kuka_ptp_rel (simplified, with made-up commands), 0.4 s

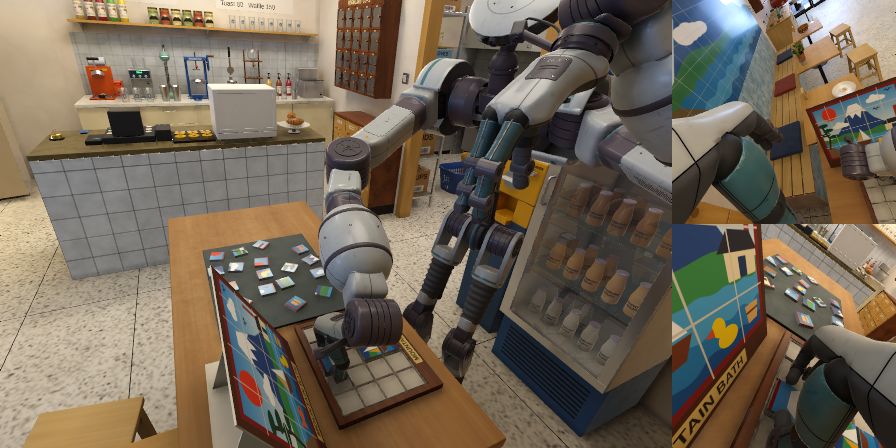R joints 87 -3 -102 53 -105 108 -14, 713 72 17, -1 -1 -100, -30 -95 1, 23, tips 24 28 134, 25 87 136, 9 56 78. L joints 85 55 -38 114 65 -103 42, 647 304 505, 0 0 -100, -100 0 0, 119, tips 22 14 152, 30 -130 154, 6 -130 154. Torso joints 543. Base. Camera 1091 474 666, -60 -65 -47, -75 66 5

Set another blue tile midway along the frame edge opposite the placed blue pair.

R: PTP_REL {A1 0.01, A2 0.03, A3 -0.02, A4 0.08, A5 0.03, A6 -0.01, A7 0.06}
R: GRIP(26.9)
R: SET_thumb({thumb_x -0.3, thumb_y -7.5, thumb_z 0.9})
R: SET_index({index_x -0.9, index_y 8.1, index_z 1.2})
R: SET_middle({middle_x 0.0, middle_y -0.5, middle_z 3.0})
